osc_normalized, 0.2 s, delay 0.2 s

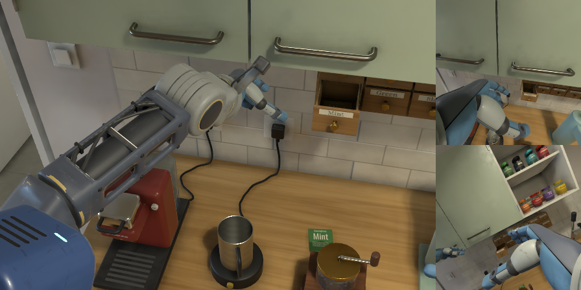R 557 -48 647, -21 97 -14, 97 23 12, 81, tips 13 -10 103, 18 89 104, 3 90 105, -11 90 102. L 540 309 626, 73 -24 -64, -25 -97 8, 46, tips 12 1 104, 13 -80 104, 5 -37 63, -9 -34 56. Camera 131 -263 1210, 34 63 -70, 86 -51 -5

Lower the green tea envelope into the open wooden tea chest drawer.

[0.003, 0.001, -0.001, 0.000, 0.000, 0.000, -1.00, 0.000, 0.000, 0.000, 0.000, 0.000, 0.000, 0.000, 0.000, 0.000, 0.000, 0.000, 0.000, 0.107, -0.043, -0.237, -0.040, 0.161, -0.142, -0.18, 0.007, 0.004, 0.000, 0.000, 0.000, 0.000, 0.000, 0.000, 0.000, 0.000, 0.000, 0.000]
